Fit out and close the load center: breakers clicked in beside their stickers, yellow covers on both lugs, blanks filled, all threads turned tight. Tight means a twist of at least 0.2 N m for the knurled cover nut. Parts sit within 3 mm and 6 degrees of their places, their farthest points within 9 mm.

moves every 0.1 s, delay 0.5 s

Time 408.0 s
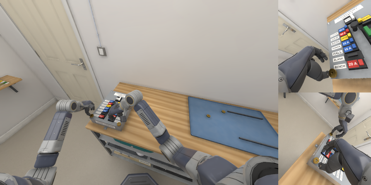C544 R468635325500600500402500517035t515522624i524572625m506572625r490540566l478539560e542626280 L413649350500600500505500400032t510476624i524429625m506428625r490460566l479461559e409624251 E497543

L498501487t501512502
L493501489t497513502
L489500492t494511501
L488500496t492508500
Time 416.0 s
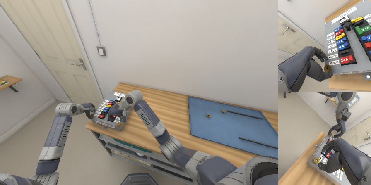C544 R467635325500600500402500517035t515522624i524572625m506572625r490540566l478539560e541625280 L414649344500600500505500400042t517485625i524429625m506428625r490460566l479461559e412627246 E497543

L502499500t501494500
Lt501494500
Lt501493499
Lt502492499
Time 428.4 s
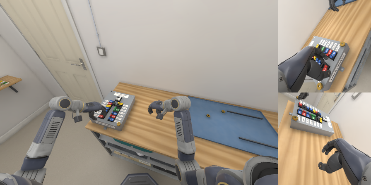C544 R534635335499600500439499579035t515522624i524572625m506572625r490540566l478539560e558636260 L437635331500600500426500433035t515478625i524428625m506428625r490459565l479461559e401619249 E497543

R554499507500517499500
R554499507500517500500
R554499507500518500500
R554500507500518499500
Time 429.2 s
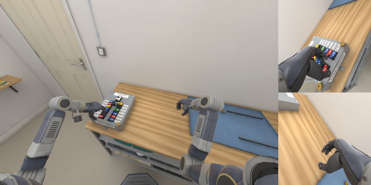C544 R581635343499600500487500599035t515522624i524572625m506572625r490540566l478539560e564633266 L437635331500600500425500433035t515478625i524428625m506428625r490459565l479461559e401619249 E497543

R554499507500518500500
R554499507500517499500
R553499507501517499500
R551499507501517499500
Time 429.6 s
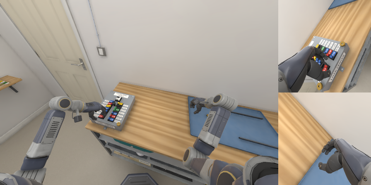C544 R605635346500600500513500599035t515522624i524572625m506572625r490540566l478539560e570630271 L437635330500600500425500433035t515478625i524428625m506428625r490459565l479461559e401619249 E497543

R540500505500513499500
R526499503500509499500
R513499501
hold
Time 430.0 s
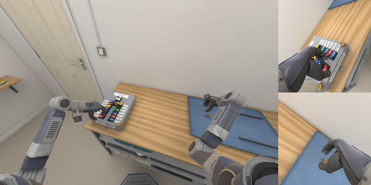C544 R628635350499600499539501592035t515522624i524572625m506572625r490540566l478539560e578624278 L437635330500600500425500433035t515478625i524428625m506428625r490459565l479461559e401619249 E497543

hold
hold
hold
hold
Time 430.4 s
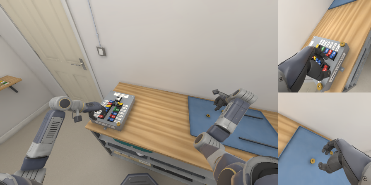C544 R644635352499600500554501584035t515522624i524572625m506572625r490540566l478539560e582619282 L437635330500600500425500433035t515478625i524428625m506428625r490459565l479461559e401619249 E497543

R499499500
R498499500 L499500499
hold
hold
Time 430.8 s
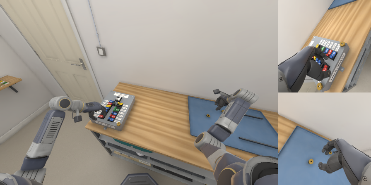C544 R644635352500600500554500584035t515522624i524572625m506572625r490540566l478539560e582619282 L437635330500600500425500433035t515478625i524428625m506428625r490459565l479461559e401619249 E497543

hold
R500510498
R500522499
R500535499
R500543499
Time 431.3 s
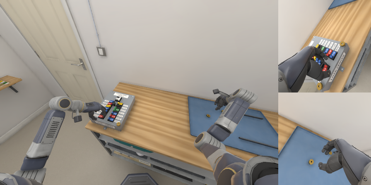C544 R644635352500600500554500584035t515522624i524572625m506572625r490540566l478539560e582619282 L436635330500600500425500433035t515478625i524428625m506428625r490459565l479461559e401619249 E497543

R500545499
R500541499
R499531498
R499521498
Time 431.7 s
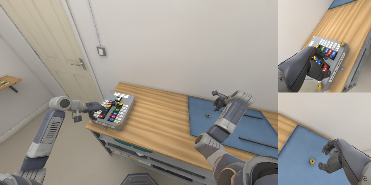C544 R644642353500600500554500584035t515522624i524572625m506572625r490540566l478539560e580622280 L436635330500600500425500433035t515478625i524428625m506428625r490459565l479461559e401619249 E497543

R500510499
hold
hold
hold
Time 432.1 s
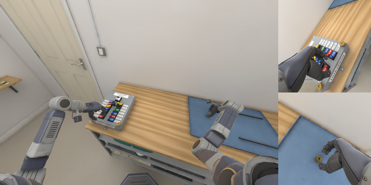C544 R644661352500600500554501584035t515522624i524572625m506572625r490540566l478539560e578625276 L436635330500600500425500433035t515478625i524428625m506428625r490459565l479461559e401619249 E497543

Rt500509500i500493500m500492500
Rt500512500i500489500m500488500
Rt500512500i500489500m500488500
Rt500504500i500496500m500494500
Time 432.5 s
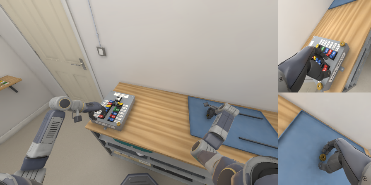C544 R644665352500600500554500584035t515522624i524572625m506572625r490540566l478539560e578626275 L436635330500600500425500433035t515478625i524428625m506428625r490459565l479461559e401619249 E497543

Rt501504498i499500499m500499498 L500500499
Rt501510496i499498498m500498497r500500498l501501498
Rt502515495i499495498m500495497r500500497
Rt501514496l501500497
Rt501512497i499493499m500493498r500500497l501500497
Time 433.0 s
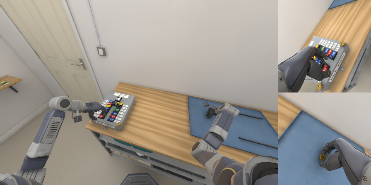C544 R644664352500600500554500584019t515529625i524564626m506562626r490540566l478539560e578626275 L436635330500600500425500433035t515478625i524428625m506428625r490459565l479461559e401619249 E497543

Ri499493498r500500497
Rl500500498
Rt501512496r500500497l500500498
hold
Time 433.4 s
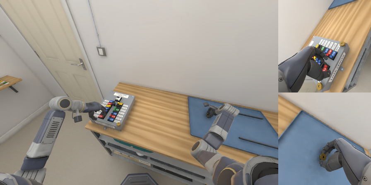C544 R644665352500600500554500584018t516532624i524565625m507563625r490540564l479540558e577626275 L437635330500600500425500433035t515478625i524428625m506428625r490459565l479461559e401619249 E497543

Rt501513496r500501497l500501498
R500494499
R500485499
R499471499r500501498l500501498
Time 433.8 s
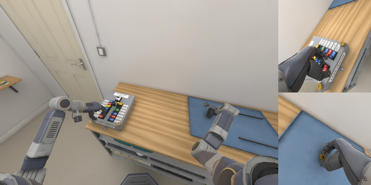C544 R644665352500600500554500584018t515531624i524564625m507563625r490540561l479540555e578626275 L437635330500600500425500433035t515478625i524428625m506428625r490459565l479461559e401619249 E497543

R499457500
R498448501500499500500
R495446503500497500500r499501499l500501499
R485455510500489500500
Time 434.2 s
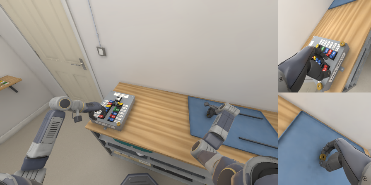C544 R644662352500600500554500584018t515531624i524564625m507563625r490541558l479540553e578625275 L437635330500600500425500433035t515478625i524428625m506428625r490459565l479461559e401619248 E497543

R472472521500478500500
R462487529500471500500
R458495532500469501500
R463498527500472501500
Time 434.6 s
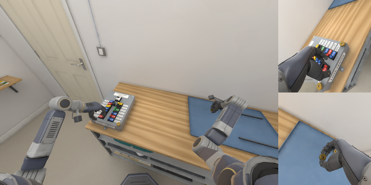C544 R643642353500600500553500585018t515531624i524564625m507563625r490542556l478542551e581621280 L437635331500600500425500433035t515478625i524428625m506428625r490459565l479461559e401619249 E497543

R473499519500479500500
R484500511501488500500
R493499504501495500500
L500499499
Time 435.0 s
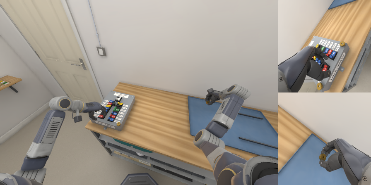C544 R628634365500600500516500599017t515531624i524564625m507563625r490542556l478542551e582616286 L437635331500600500425500433035t515478625i524428625m506428625r490459565l479461559e401619249 E497543

hold
hold
hold
hold
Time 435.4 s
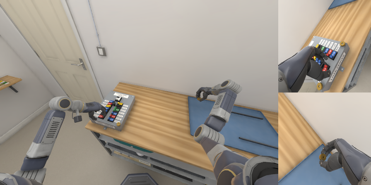C544 R620634371500600500495500600017t515531624i524564625m507563625r490542556l478542551e582613288 L437635330500600500425500433035t515478625i524428625m506428625r490459565l479461559e401619248 E497543

B499501506
B498502518
B496503531
R498498499500500500500 B495504542
B493506552
B492507560
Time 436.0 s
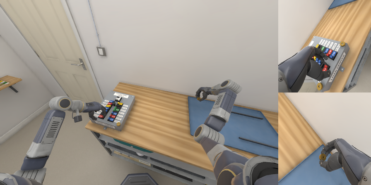C544 R620634371500600500495500600017t515531624i524564625m507563625r490542556l478542551e582613289 L437635331500600500425500433035t515478625i524428625m506428625r490459565l479461559e401619248 E497543

B491507567
B490507573
B490508576
B490508576
